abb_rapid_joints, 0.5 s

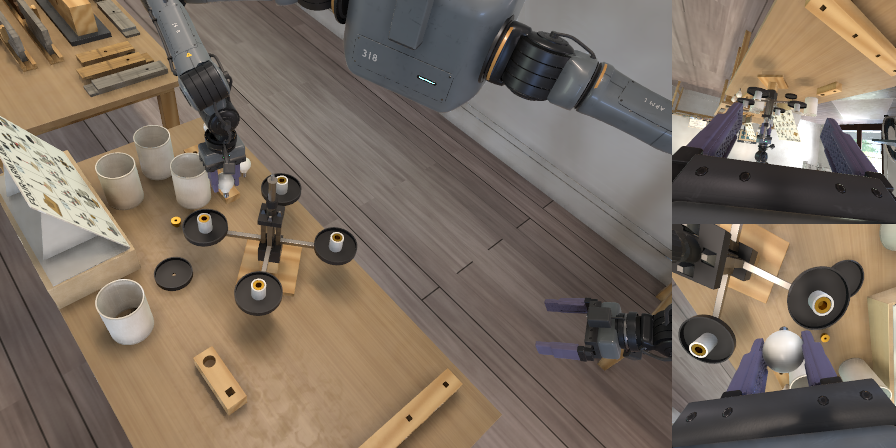R joints 72 62 -93 125 -79 -18 -89, 337 -282 277, -1 0 -100, 87 -49 0, 42. L joints 103 93 -126 84 -72 53 -6, 312 499 349, 7 -78 -62, 100 9 0, 94. Torso joints 561. Base. Camera 947 273 1145, -59 -24 -77, -51 85 12
T_ROB_R: MoveAbsJ [71.7,62.0,-93.4,125.1,-78.9,-17.9,-89.1], vmax, fine, tool0;
T_ROB_R: g_MoveTo 41.8;
T_ROB_L: MoveAbsJ [103.2,92.8,-126.5,83.5,-71.6,53.4,-6.1], vmax, fine, tool0;
T_ROB_L: g_MoveTo 93.8;
Set_torso [560.6];
Set_base [0.0,0.0,0.0];

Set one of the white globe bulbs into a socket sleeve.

T_ROB_R: MoveAbsJ [87.8,33.8,-110.3,107.3,-70.3,-8.0,-119.5], vmax, fine, tool0;
T_ROB_R: g_MoveTo 31.8;
T_ROB_L: MoveAbsJ [103.0,92.5,-127.0,83.4,-70.7,53.6,-5.9], vmax, fine, tool0;
T_ROB_L: g_MoveTo 94.0;
Set_torso [564.1];
